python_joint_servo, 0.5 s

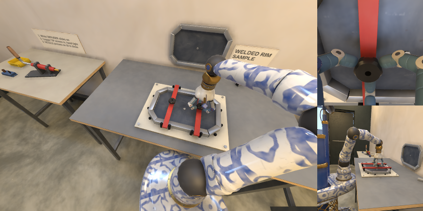R joints -75 -36 -81 118 -38 73 -22, 360 -173 55, 0 -1 -100, 86 51 0, 34, tips 0 -29 132, 22 11 132, -19 11 131. Torso joints 392. Base. Camera 15 133 561, 62 -15 -77, -24 -97 0
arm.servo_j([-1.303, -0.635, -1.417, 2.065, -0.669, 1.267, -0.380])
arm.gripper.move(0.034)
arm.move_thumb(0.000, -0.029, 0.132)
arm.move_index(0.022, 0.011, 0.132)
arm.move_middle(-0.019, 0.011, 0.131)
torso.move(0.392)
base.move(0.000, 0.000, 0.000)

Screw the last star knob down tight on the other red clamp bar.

arm.servo_j([-1.246, -0.315, -1.594, 2.056, -0.355, 1.102, 0.443])
arm.gripper.move(0.020)
arm.move_thumb(0.000, -0.024, 0.130)
arm.move_index(0.012, 0.006, 0.127)
arm.move_middle(-0.014, 0.005, 0.128)
